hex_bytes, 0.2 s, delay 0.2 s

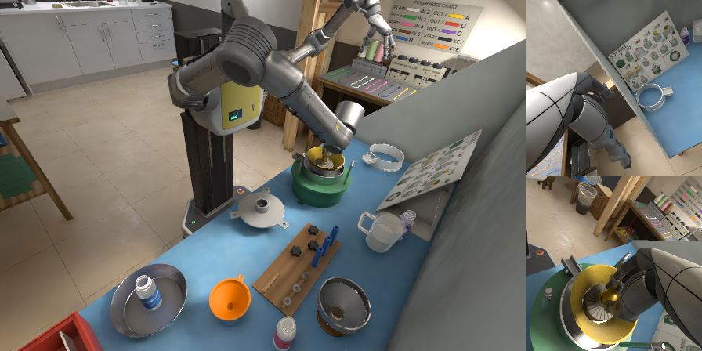R 268 514 739, -1 100 0, 27 0 96, 17, tips 15 31 134, 26 65 135, 6 63 135, -11 46 61. L 510 267 1190, 0 100 0, -74 0 67, 104, tips 9 10 133, 25 -112 135, 7 -113 135, -11 -113 131. Base. Camera 1464, 4 65 76, 100 -7 0

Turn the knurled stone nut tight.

7FA8008007FC7FCD7AFA48008008008008008008008008008008008007FC801802800800800000800800800800800800800800800800800800800800800
